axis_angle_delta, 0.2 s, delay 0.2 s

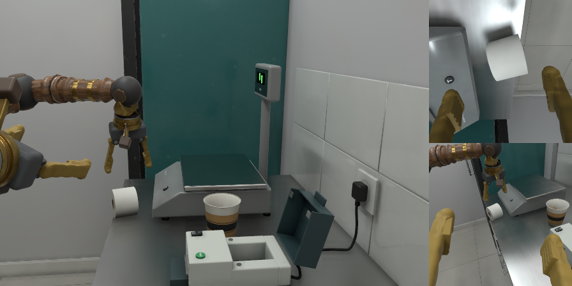R 311 68 1224, 23 95 -20, 87 -30 -40, 100. L 380 500 1072, -5 28 -96, -96 -27 -3, 92. Camera 487 -508 1376, 12 96 -24, 99 -12 1

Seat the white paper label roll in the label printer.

right position: 0.0 0.0 0.0; rotation: 0.46 -0.38 -0.81 0.1
left position: -1.4 0.9 -0.3; rotation: 0.36 0.75 0.55 2.5
